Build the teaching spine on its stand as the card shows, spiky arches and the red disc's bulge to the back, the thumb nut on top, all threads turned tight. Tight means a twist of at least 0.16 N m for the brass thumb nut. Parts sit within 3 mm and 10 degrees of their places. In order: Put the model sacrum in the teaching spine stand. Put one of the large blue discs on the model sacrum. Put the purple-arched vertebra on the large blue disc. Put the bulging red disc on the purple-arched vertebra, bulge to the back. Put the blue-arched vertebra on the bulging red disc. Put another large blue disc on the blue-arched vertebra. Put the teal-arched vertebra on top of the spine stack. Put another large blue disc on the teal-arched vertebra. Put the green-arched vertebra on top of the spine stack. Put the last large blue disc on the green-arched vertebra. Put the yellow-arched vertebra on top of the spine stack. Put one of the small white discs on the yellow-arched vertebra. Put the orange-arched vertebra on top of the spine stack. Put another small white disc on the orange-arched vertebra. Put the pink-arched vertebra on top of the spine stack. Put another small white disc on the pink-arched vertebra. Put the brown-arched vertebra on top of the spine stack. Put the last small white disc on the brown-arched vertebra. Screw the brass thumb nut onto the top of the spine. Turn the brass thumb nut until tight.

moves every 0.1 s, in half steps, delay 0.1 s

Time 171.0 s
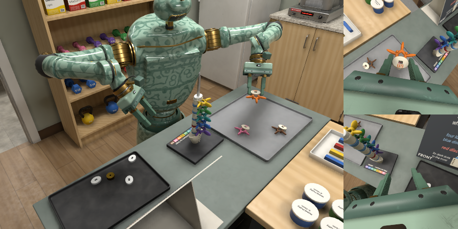C536 R476639428560580491484501401055e380602471 L578635474493577437401500511040e623595565

R438586443498474499500 L417422443497456501500
R439586444497476496500 L414422449497454501500
R446584445498476492500 L412424452499452502500
R456574451499478490500 L408424459497450501500
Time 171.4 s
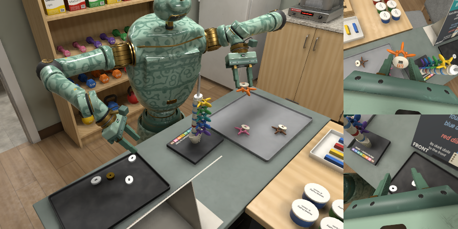C536 R463657416562578502502501400055e382608469 L561619462514576437402500478040e607575540

R464564458498482487500 L404424464496450498500
R477542471499488490500 L403428470496450498500
R489520487498494495500 L403432477496452498500
L413442484496458498500
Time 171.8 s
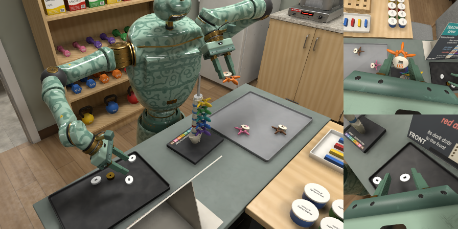C536 R457669408568573510514501401055e386612465 L541603455537575446417500444040e577559525

L425452491496466498500
L448468495496476498500
L478484499
L497496501
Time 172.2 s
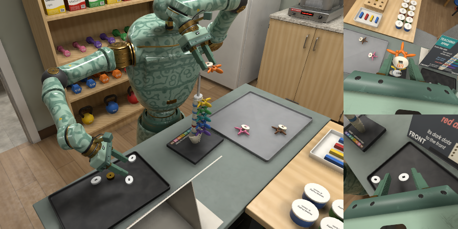C536 R457669408568573510514500401055e386612465 L527595453550573454432500427040e558555522

hold
hold
L489502508
R499498502 L479508514500504500500
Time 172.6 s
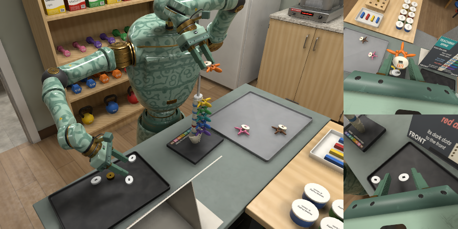C536 R457669408568573510514500401055e386612466 L527595453550573454432500427040e558555522

L475510516
L478510515500504500500
L485510510
L494512503
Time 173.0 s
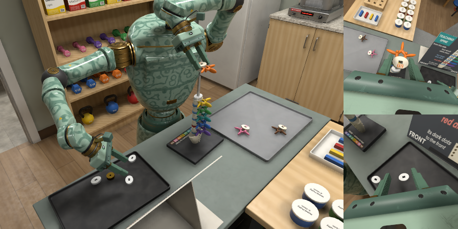C536 R457669408568573510514500401055e386612466 L523597456549573452430500428040e557555522

L499512502
L500512500
L500510500
L499510502
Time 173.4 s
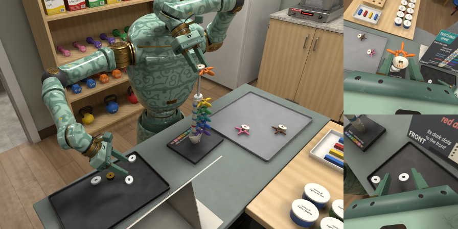C536 R457669408568573510514500401055e386612466 L522599456548573452430500429040e557556521

L499506502
hold
hold
R502514501 L501506503
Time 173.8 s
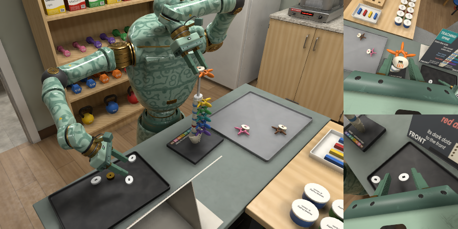C536 R457669408568573510514500401055e386612466 L522601456548573452430500429040e557556520

R506530501500498500500 L501518503
R508542502 L500534500
R508546502499498502500 L500548500
R508546502499498502500 L499562502
